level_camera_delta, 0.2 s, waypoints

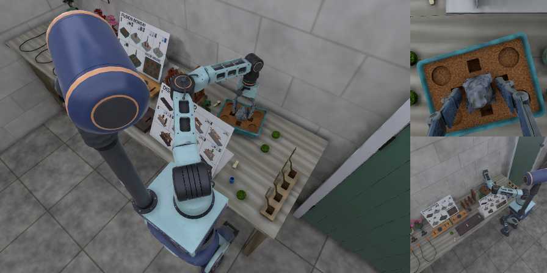R 186 935 798, -6 99 -15, -91 0 41, 72. Base. Camera 1026, -1 82 57, 100 1 0

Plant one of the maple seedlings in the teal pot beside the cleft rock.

R499471499500500500470
